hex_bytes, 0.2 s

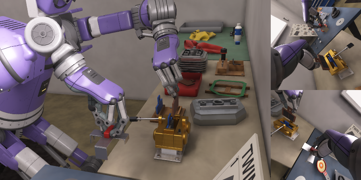R -74 282 498, 0 100 0, 95 0 -32, 7, tips 15 36 124, 24 58 125, 6 58 125, -10 43 56. L 83 265 645, 33 94 -11, 31 0 95, 9, tips 15 -30 124, 15 -63 125, 6 -44 65, -10 -42 57. Base. Camera 431, -3 37 93, 100 7 0

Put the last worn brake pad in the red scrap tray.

800800800800800800FFF8117FD80C80080080080080080080080080082299779B7A37E174BFFF8008008008008008008017F37F78007F37F3800800800
